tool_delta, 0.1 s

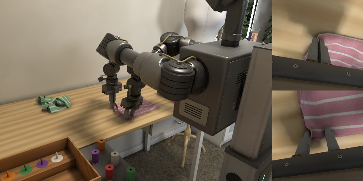R -17 596 1069, -16 97 19, 74 -1 68, 32. L -115 582 1184, 2 100 -3, 74 0 67, 4. Base. Camera 1392, 1 39 92, 100 -4 0

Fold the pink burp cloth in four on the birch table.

R499502503500500500494 L501500501500500500502 B500500500
